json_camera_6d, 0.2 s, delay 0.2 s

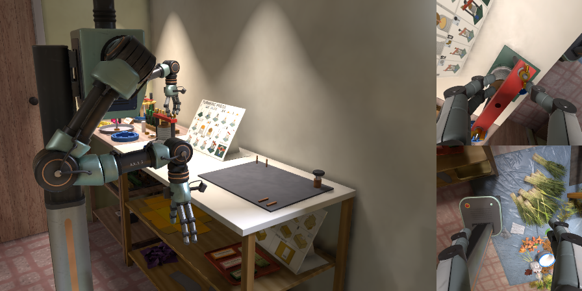R -109 243 1095, 2 98 21, 43 18 -88, 126, tips 0 -75 146, 12 74 147, -12 74 147. L -242 -172 1959, 0 96 26, -42 24 -88, 48, tips 0 35 146, 12 -31 146, -12 -30 146. Base. Camera 1426, 1 -96 -27
{"right": {"position": [-0.109, 0.243, 1.095], "rotation": [0.902, -0.113, 0.418, 0.432, 0.184, -0.883], "gripper": 0.126, "thumb": [0.000, -0.075, 0.146], "index": [0.012, 0.074, 0.147], "middle": [-0.012, 0.074, 0.147]}, "left": {"position": [-0.242, -0.172, 1.959], "rotation": [0.910, 0.110, -0.400, -0.415, 0.241, -0.877], "gripper": 0.048, "thumb": [0.000, 0.035, 0.146], "index": [0.012, -0.031, 0.146], "middle": [-0.012, -0.030, 0.146]}, "base": [0.000, 0.000, 0.000]}

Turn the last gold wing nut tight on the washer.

{"right": {"position": [-0.109, 0.243, 1.095], "rotation": [0.902, -0.113, 0.418, 0.432, 0.184, -0.883], "gripper": 0.126, "thumb": [0.000, -0.075, 0.146], "index": [0.012, 0.074, 0.147], "middle": [-0.012, 0.074, 0.147]}, "left": {"position": [-0.209, -0.174, 1.969], "rotation": [0.909, 0.113, -0.402, -0.417, 0.242, -0.876], "gripper": 0.046, "thumb": [0.000, 0.032, 0.145], "index": [0.012, -0.031, 0.146], "middle": [-0.012, -0.032, 0.146]}, "base": [0.000, 0.000, 0.002]}
